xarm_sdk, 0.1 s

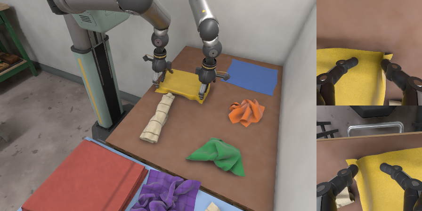R 370 -54 834, -1 -1 -100, 0 100 -1, 36, tips 0 -28 145, 23 103 129, 0 26 146, -23 101 131. L 598 -37 831, 0 1 -100, 0 -100 -1, 37, tips 0 28 145, 23 -102 129, 0 -26 147, -23 -103 129. Base. Camera 725 -750 1429, -34 63 -70, 89 45 -2
right.set_servo_cartesian([369.6, -53.8, 833.6, -179.3, -0.3, -179.9])
right.set_gripper_position(240)
right.move_thumb(0.0, -27.7, 145.2)
right.move_index(23.0, 102.7, 129.0)
right.move_middle(0.0, 25.6, 146.5)
right.move_ring(-23.0, 100.9, 130.8)
left.set_servo_cartesian([597.9, -36.8, 831.4, -179.5, -0.2, 0.1])
left.set_gripper_position(247)
left.move_thumb(0.0, 28.0, 145.1)
left.move_index(23.0, -102.4, 129.1)
left.move_middle(0.0, -26.4, 147.1)
left.move_ring(-23.0, -102.5, 129.2)
base.move(0.0, 0.0, 0.0)

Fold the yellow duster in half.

right.set_servo_cartesian([369.1, -59.0, 823.3, -179.4, -0.3, -179.9])
right.move_thumb(0.0, -28.4, 145.0)
right.move_index(23.0, 102.4, 129.3)
right.move_middle(0.0, 25.9, 146.6)
right.move_ring(-23.0, 103.1, 128.6)
left.set_servo_cartesian([598.2, -41.2, 824.1, -179.5, -0.3, 0.1])
left.set_gripper_position(248)
left.move_thumb(0.0, 28.3, 144.6)
left.move_index(23.0, -101.5, 129.7)
left.move_middle(0.0, -26.3, 147.1)
left.move_ring(-23.0, -102.8, 128.9)
base.move(-0.1, 0.0, 0.0)
